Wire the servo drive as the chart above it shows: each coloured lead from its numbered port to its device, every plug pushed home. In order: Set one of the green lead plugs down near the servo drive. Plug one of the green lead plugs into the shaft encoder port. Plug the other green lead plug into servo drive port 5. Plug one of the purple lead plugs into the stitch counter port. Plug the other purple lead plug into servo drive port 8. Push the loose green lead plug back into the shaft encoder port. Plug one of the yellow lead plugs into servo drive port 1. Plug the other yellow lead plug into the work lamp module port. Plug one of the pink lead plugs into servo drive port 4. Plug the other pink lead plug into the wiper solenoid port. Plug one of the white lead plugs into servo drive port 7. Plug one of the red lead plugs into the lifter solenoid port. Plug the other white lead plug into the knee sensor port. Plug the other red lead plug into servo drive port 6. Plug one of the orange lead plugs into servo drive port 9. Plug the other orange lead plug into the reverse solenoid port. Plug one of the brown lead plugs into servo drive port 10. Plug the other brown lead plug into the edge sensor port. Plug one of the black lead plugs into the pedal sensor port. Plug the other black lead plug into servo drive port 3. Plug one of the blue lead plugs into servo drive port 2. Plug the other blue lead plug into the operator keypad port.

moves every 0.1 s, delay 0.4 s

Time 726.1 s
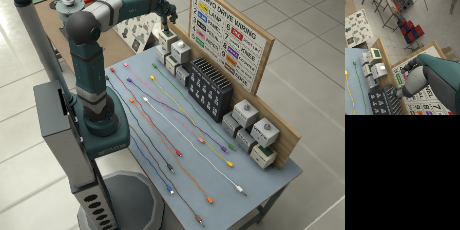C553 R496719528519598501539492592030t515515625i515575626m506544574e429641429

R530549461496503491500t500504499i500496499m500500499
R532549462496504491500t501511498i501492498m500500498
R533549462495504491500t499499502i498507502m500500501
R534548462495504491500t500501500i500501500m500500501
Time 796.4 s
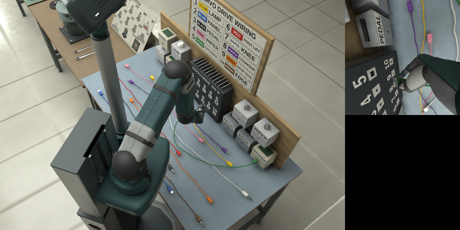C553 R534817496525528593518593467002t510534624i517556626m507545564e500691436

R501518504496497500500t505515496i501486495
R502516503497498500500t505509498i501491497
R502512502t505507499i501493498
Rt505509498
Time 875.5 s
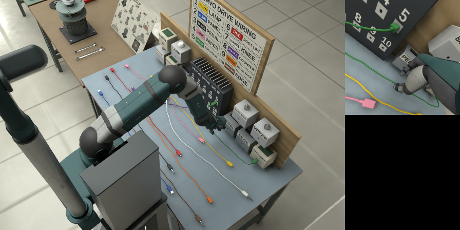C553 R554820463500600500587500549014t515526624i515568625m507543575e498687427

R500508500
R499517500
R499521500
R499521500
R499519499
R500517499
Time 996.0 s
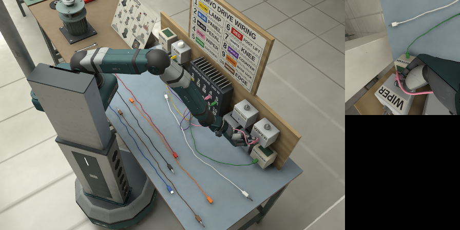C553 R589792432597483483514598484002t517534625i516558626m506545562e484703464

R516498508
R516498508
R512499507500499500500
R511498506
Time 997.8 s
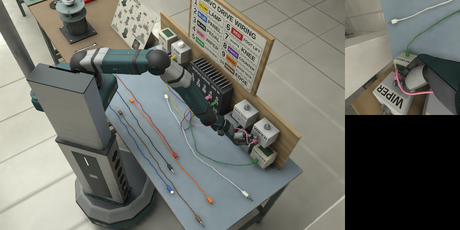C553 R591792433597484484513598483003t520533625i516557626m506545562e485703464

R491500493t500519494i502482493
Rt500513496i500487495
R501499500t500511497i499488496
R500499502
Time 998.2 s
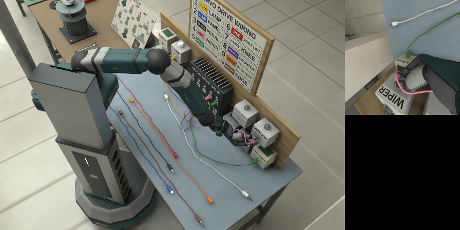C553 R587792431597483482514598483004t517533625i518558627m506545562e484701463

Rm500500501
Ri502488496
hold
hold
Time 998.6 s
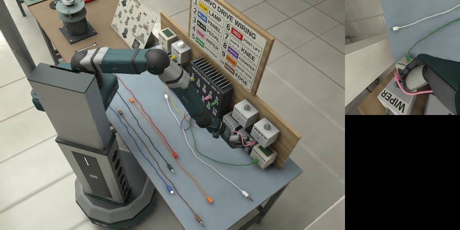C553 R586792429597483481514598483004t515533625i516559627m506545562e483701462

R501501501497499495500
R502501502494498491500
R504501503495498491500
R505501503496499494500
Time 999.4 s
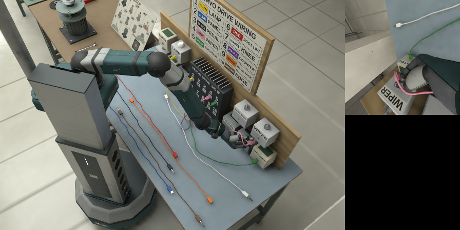C553 R587792431595471485525594476004t515533625i516559626m506545563e485707463

hold
Rt501513496i502487496
R502500502t501515496i502485495
Rt501516495i502484494
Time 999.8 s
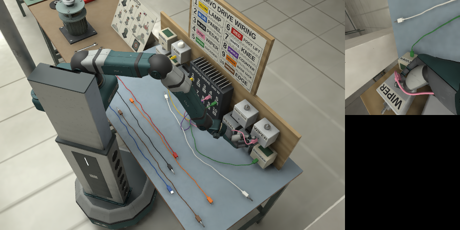C553 R590792432594470486526594476004t515533625i516559626m506545563e486708463

Rt501518495i502482494
Rt501519494i503481493m500500499
Rt501523492i504477491
Rt503531487i506469486
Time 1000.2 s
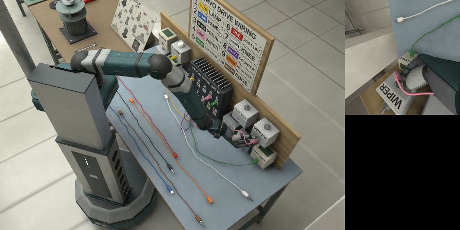C553 R590792432594470486526594476004t516533625i516559626m506545563e486709463

Rt503532486i505468484
hold
hold
R503499502
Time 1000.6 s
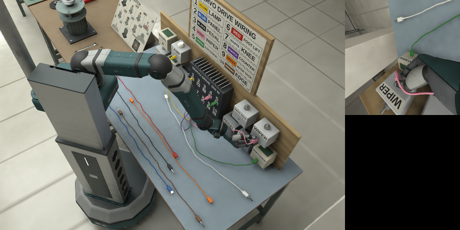C553 R590792432594470486526594476003t516533625i518558627m506545563e486709463

R505499503
R506499505500499500500
R507499505
R508498506
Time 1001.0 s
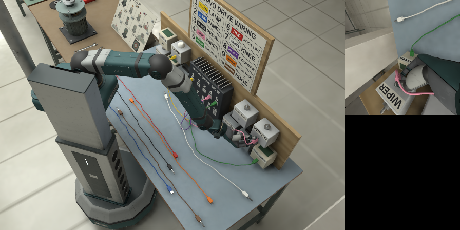C553 R590792432594470486526594476003t516534625i516558626m506545562e486709463

R509498506500499500500
R511498507
R512497508
R512497507500499500500
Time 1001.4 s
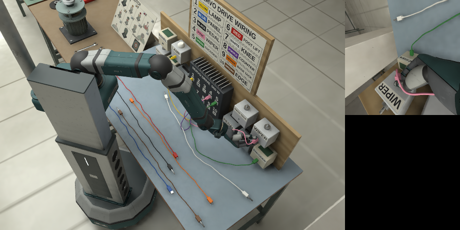C553 R591793433595470487526594477003t518534625i516558626m506545562e486709464

R512497507
hold
hold
R512496508
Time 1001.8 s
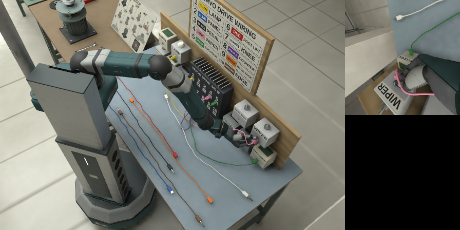C553 R591793433595471487526594477003t521533625i516557626m506545562e486710464

hold
R512496508
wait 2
R507496504t498529488i505473487
R502497501499500499500t497527490i504475489
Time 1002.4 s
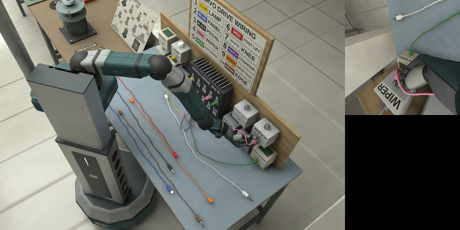C553 R591793433595471487526594477003t521533625i517557626m506545562e486710464

R497497498500501499500t497525491i504477490
R492497495t497524491i504478491
R489497493500502500500t499522492i504478491
R488498491i504478491
R492500494t500516495i503484494
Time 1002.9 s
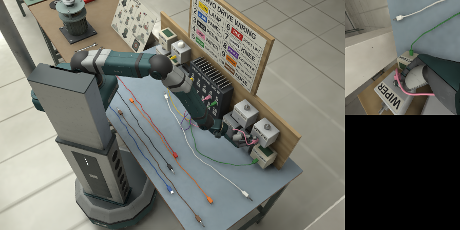C553 R591793433595470486526594477003t519533625i516558626m506545562e486709464

Rt499511497i502488497
hold
Ri501488496
R500499501t501512497i502487496m500500501
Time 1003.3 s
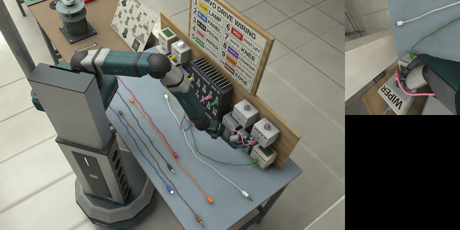C553 R587792430594470484525594476003t517534625i516559626m506545562e485707462

hold
hold
R500500500
hold
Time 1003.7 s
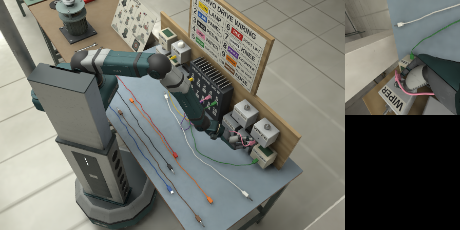C553 R586792430594470484525594476004t515533625i516559627m506545563e485707462

hold
R500499501503500504500
R499498502505501508500
R501497503505500508500t501513496
R504498504503500506500t501512497i501487496
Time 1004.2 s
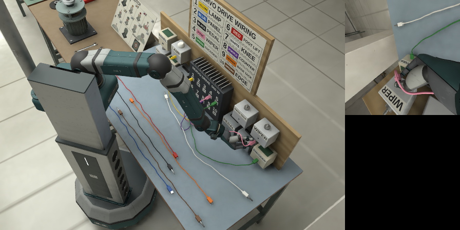C553 R587792430594471484525594477004t515533626i517559627m506545563e485707462

R506499504
R507500504501499501500
R506500504
R505500503
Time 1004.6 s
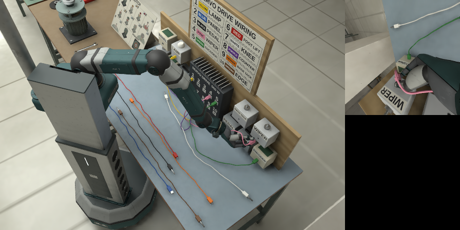C553 R588792431597482482515597482004t515533625i516559627m506545563e484702463

hold
Rt500513496i502487496
R501500502t500515495i502485495
Rt501517495i503483495
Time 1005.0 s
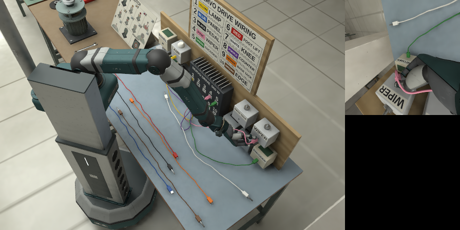C553 R590792432597482483515597483004t516533626i516559627m506545563e484703464

Rt501518494i503482493
Rt501519494i503480493
Rt502524491i504476490
Rt503532487i506468485
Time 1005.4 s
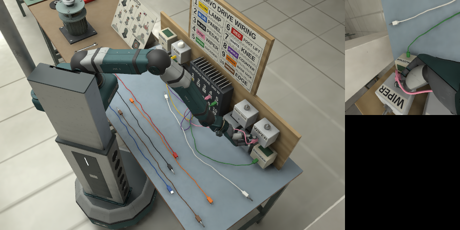C553 R590792432597482483515597483004t516533625i516559627m506545563e484703464

Rt503533486i506467484
Ri506467484
R502500501m500500499
R503500502
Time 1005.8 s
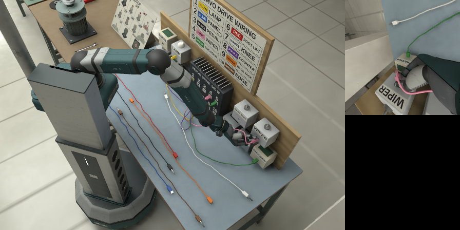C553 R590792432597482483515597483003t516534625i516558627m506545563e484703464

R505500503500499500500
R506500504
R508500505
R509500505
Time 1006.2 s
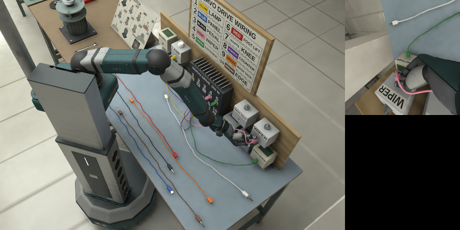C553 R590792432597482483515597483003t516534625i516558627m506545563e485703464

R510499505499499500500
R511499506
R511499507500499500500
R511498507500499500500
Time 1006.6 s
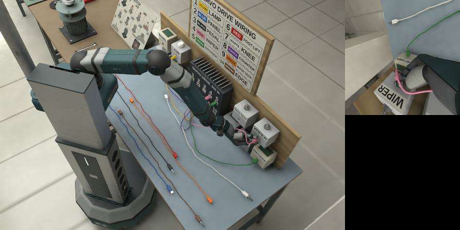C553 R591792433597482483515597484003t519533626i516557627m506545562e485704464

hold
hold
hold
R512499507
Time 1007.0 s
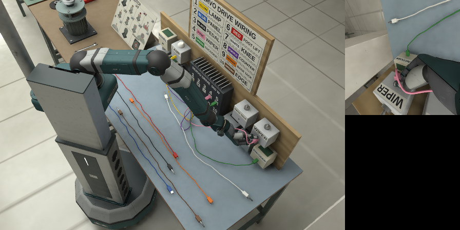C553 R591793433597483484514598484003t519533626i517557627m506545562e485704465

hold
R511498507
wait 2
R506498503t500531488i504472487
R501499500499500499500t500528489i504474488
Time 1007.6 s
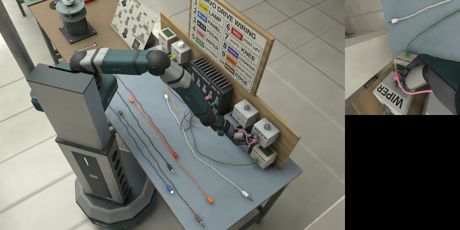C553 R591793433597483484514598484003t519533626i517557627m506545562e485704465

R496499497500501499500t499526490i503475489
R491499493500502500500t499525491i504477490
R487499491t500524492i504477491
R484501490500502500500t502523492i503477491
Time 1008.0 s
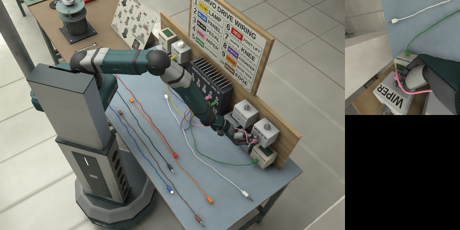C553 R591792433597483484515597483003t518533626i516557627m507545562e485704464

R490500493t502520494i504480493
Rt501514496i502485495
R501500501t501512497i498487496
hold
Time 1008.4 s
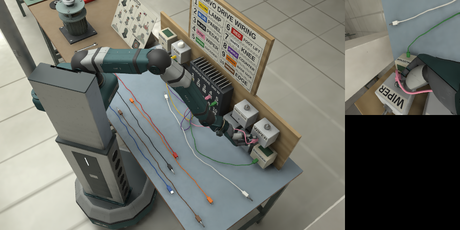C553 R588792431597483482514597483003t515533625i515558627m507545562e484702463

R500499501m500500501
hold
hold
hold
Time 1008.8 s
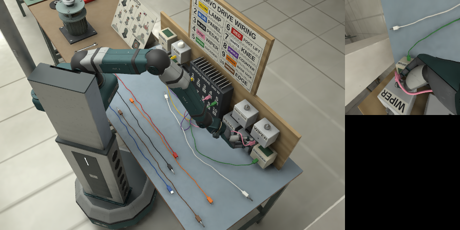C553 R586792429597482481514597482004t513533626i516559627m506545562e484701462

R500500501
hold
hold
hold
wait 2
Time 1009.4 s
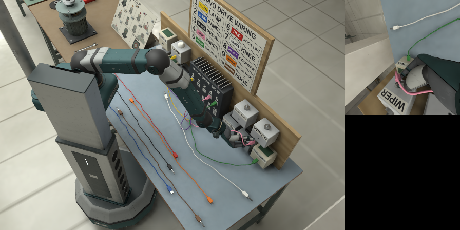C553 R586792430597482481515597483004t513533626i515558627m507545563e484701463

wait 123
R500500499498500498500
R500500499496499495500
R500501499495499494500
R501502500494499494500
R501501500494499494500
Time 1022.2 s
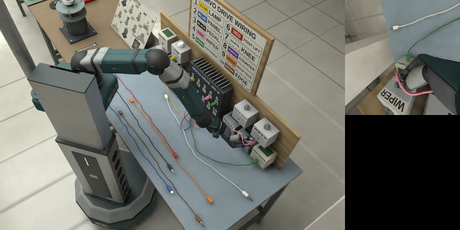C553 R586792430596481482516597482004t513533626i515558627m507545563e484702462

R501502500495499495500
R501501500495499495500
R501501500494499494500
R500501499494499494500
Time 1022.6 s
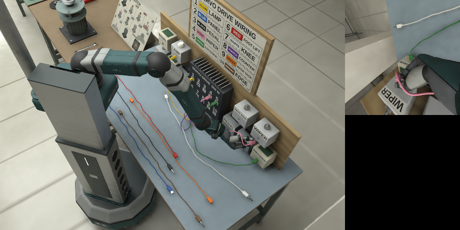C553 R587792429595471486524593474004t513533626i515558627m507545563e485707462

R500501499495499494500
R501501500495499494500
R501501500494499495500
R501501500494500495500
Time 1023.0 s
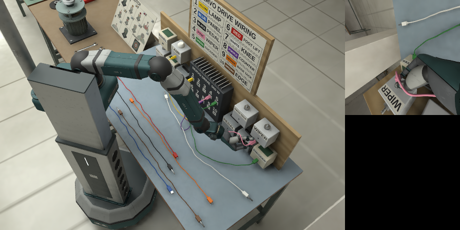C553 R587792429593464489531589468004t513533626i515558627m507545563e486712461

R500501499495500494500
R500501500495500494500
R500501500495500495500
hold
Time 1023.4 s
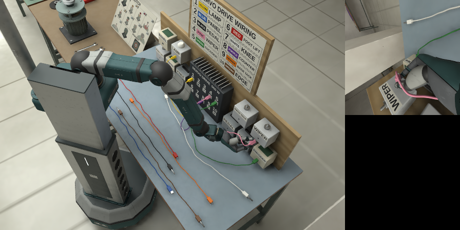C553 R587792429589456493539583461004t513533626i515558627m507545563e487717461

hold
R500500500
hold
hold
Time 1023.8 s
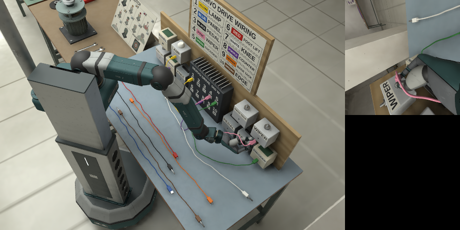C553 R587793429586449497545577455004t513533626i515558627m507545563e487722461

hold
hold
hold
hold
R501499501
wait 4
